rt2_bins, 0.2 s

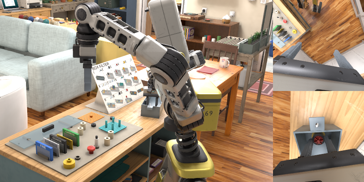R 22 -608 51, 0 0 -100, 98 -18 0, 40. L 392 242 512, 0 0 -100, 0 100 0, 110. Base. Camera 382 1289 878, -13 -93 -35, -99 12 5

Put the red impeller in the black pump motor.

0 128 128 128 128 128 127 163 128 128 128 128 128 128 0 128 128 128
